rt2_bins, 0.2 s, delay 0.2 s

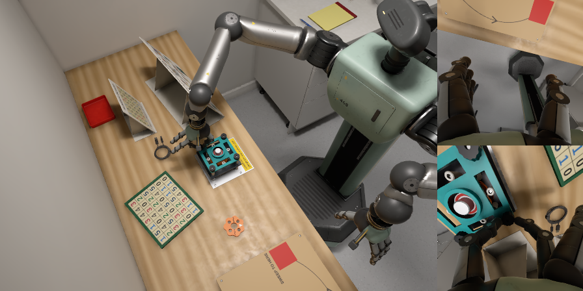R 581 -337 120, 4 -2 -100, 88 -48 5, 21, tips 0 -24 145, 23 104 128, 0 15 147, -23 103 129. L 439 282 277, 0 0 -100, 0 -100 0, 126, tips 0 76 145, 23 -74 147, 0 -74 147, -23 -74 147. Base. Camera 887 264 1222, -29 -43 -86, -80 60 -4

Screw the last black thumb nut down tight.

0 128 128 128 127 129 128 223 128 124 129 128 128 128 128 133 129 128 128 128 128 128 128 128 128 128 0 128 128 128 128 128 128 128 128 128 128 128 128 128 128 128
